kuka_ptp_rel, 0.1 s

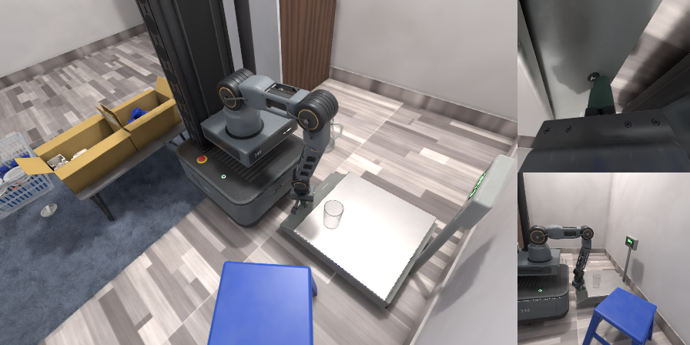R joints -6 78 115 153 17 -88, 339 54 75, 0 14 -99, -87 -49 -7, 0. Torso joints 8. Camera 742 -488 1044, -53 41 -74, 70 70 -11

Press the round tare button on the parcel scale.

PTP_REL {A1 -0.13, A2 -0.78, A3 1.04, A4 0.40, A5 0.25, A6 -0.32}
